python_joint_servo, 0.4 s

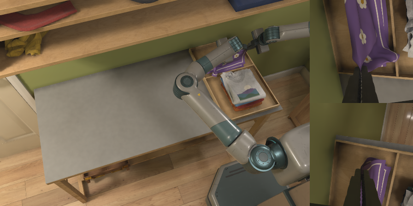R joints 118 24 -121 99 -95 60 -13, 726 -112 951, 46 -1 -89, -89 0 -46, 5. L joints 99 27 -92 99 71 -82 -18, 727 100 951, 47 0 -88, -88 1 -47, 3. Torso joints 596. Base. Camera -118 738 2191, 47 -15 -87, -32 -95 -1
right.servo_j([2.065, 0.414, -2.103, 1.729, -1.657, 1.052, -0.231])
right.gripper.move(0.005)
left.servo_j([1.727, 0.477, -1.602, 1.720, 1.243, -1.435, -0.306])
left.gripper.move(0.003)
torso.move(0.596)
base.move(0.000, 0.000, 0.000)

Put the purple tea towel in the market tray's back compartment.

right.servo_j([1.999, 0.380, -2.097, 1.596, -1.613, 1.044, -0.335])
right.gripper.move(0.006)
left.servo_j([1.688, 0.442, -1.605, 1.588, 1.257, -1.398, -0.397])
left.gripper.move(0.000)
